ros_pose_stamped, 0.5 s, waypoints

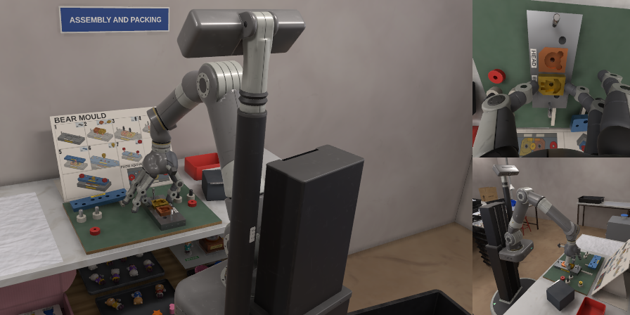R 574 -71 58, 1 3 -100, 20 98 3, 49, tips 0 -36 176, 30 95 176, 0 36 178, -30 103 173. Base. Camera -639 730 812, 67 -63 -38, -66 -75 6
pose: {position: {x: 0.5736, y: -0.0708, z: 0.0582}, orientation: {x: 0.101, y: 0.995, z: 0.016, w: 0.001}}
gripper: {position: 0.0492}
thumb: {thumb_x: 0.0000, thumb_y: -0.0363, thumb_z: 0.1756}
index: {index_x: 0.0303, index_y: 0.0946, index_z: 0.1757}
middle: {middle_x: 0.0000, middle_y: 0.0362, middle_z: 0.1782}
ring: {ring_x: -0.0303, ring_y: 0.1034, ring_z: 0.1731}
base: {forward: 0.0000, left: 0.0000, turn_left: 0.000}

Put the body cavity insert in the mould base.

pose: {position: {x: 0.5734, y: -0.0709, z: 0.0564}, orientation: {x: 0.101, y: 0.995, z: 0.015, w: 0.007}}
gripper: {position: 0.0617}
thumb: {thumb_x: 0.0000, thumb_y: -0.0434, thumb_z: 0.1754}
index: {index_x: 0.0303, index_y: 0.1193, index_z: 0.1618}
middle: {middle_x: 0.0000, middle_y: 0.0402, middle_z: 0.1772}
ring: {ring_x: -0.0303, ring_y: 0.1196, ring_z: 0.1614}
base: {forward: 0.0005, left: 0.0000, turn_left: 0.001}
